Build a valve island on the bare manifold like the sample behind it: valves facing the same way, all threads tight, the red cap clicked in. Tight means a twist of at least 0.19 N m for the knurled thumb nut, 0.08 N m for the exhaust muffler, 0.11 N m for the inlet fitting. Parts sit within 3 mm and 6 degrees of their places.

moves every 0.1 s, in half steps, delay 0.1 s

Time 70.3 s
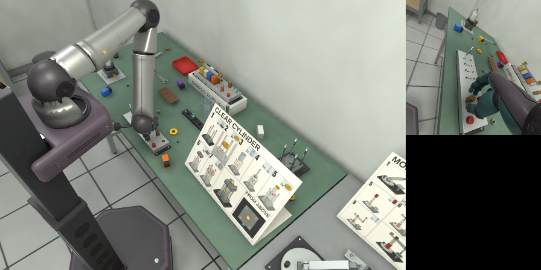C548 R441734463500600505480495598024t515527625i523566625m506567625r490540566l479539560e453608477

hold
hold
Rm500501500
Rt500506500i500495500m500495500
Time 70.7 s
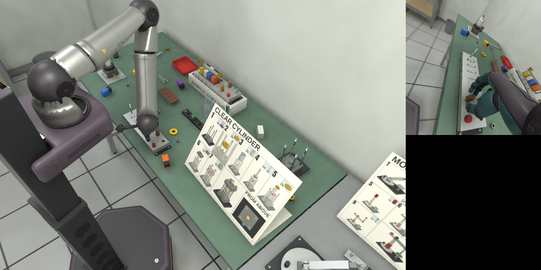C548 R441734462499600504476495597024t515527625i523566625m506565625r490540566l479539560e453608477

R498502500500502500500
R498502500500506500500t500506500i500495500m500495500
R500500500t500506500i500494500m500495500
Rt500501500i500495500m500495500
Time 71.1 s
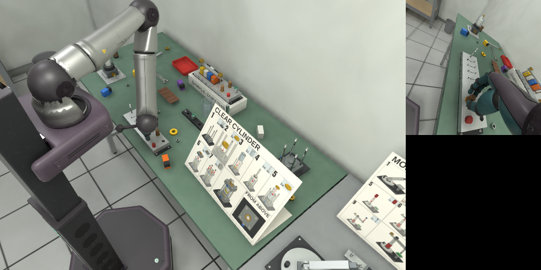C548 R441734462499600504478495597012t515533625i524560626m506560625r490540566l479539560e453608477

R500498500500504498500i500494500m501500500
R500500500500506498500i500494500m500500499
R500500498500522500500t501507498i500498499m500497499
R500500498500544500500t501514496i499496498m499493498r500500498l500500498
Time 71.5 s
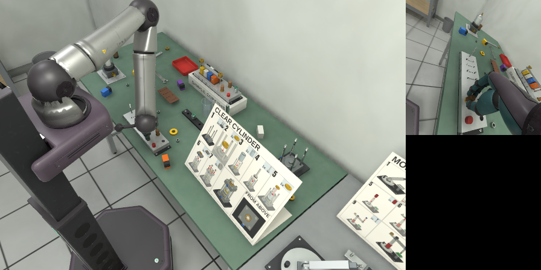C548 R441734463500600504482496598009t515532625i524555626m506559625r490540566l479539560e453608477

R500500498500584500500t501514496i499497498r500500497l501500497
R498500500500618500500t501515496i499495498
R498498500500644500500t502515495r500500497l501501497
R498498498500658500500t502518494i498495498m500494497r500500497
